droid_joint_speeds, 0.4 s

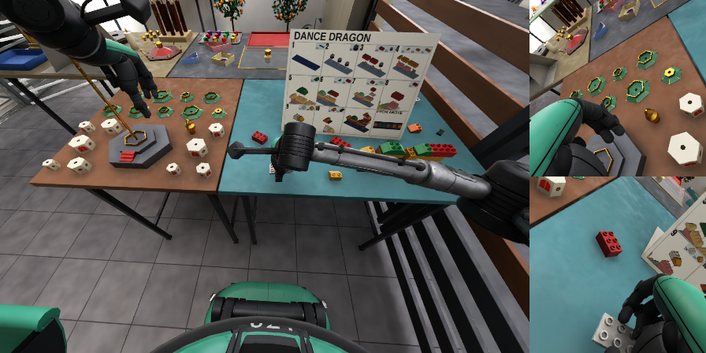R joints 74 33 -79 121 32 -91 79, 466 -13 827, 0 0 -100, 100 5 0, 15, tips 18 25 107, 18 66 108, 6 44 66, -10 41 60, -21 40 54. L joints 106 73 -79 121 66 -86 62, 513 287 1000, 0 0 -100, -96 -27 0, 60, tips 15 -9 125, 23 -84 126, 6 -84 125, -10 -41 66, -22 -39 60. Torso joints 190. Base. Head 3 44. Camera 162 5 1225, 57 4 -82, 5 -100 -1

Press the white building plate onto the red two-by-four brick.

[0.04, 0.73, 0.23, 0.26, 0.35, 0.27, -0.31, 0.99, 0.000, 0.005, -0.003, 0.000, -0.006, -0.005, 0.000, 0.000, 0.000, 0.000, 0.001, -0.003, 0.000, 0.002, -0.003, -0.01, 0.01, 0.00, 0.00, 0.00, 0.01, 0.00, 0.38, 0.000, 0.000, 0.000, 0.000, 0.000, 0.000, 0.000, 0.000, 0.000, 0.000, 0.000, 0.000, 0.000, 0.000, 0.000, 0.001, 0.000, 0.000, 0.000, 0.00, 0.00]
